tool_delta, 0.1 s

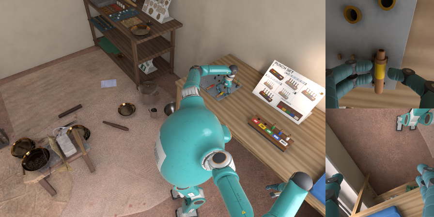R 538 1068 362, 0 100 0, -19 0 98, 126, tips 0 -75 146, 12 74 147, -12 74 147. L 482 1287 1300, -20 98 -9, 60 4 -80, 23, tips 0 21 129, 12 -19 131, -12 -19 130. Base. Camera 1306, 0 75 66, 100 0 0

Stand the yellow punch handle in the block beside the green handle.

R500500500 L500500504500500500501t500499500i500500500m500500500 B500500500
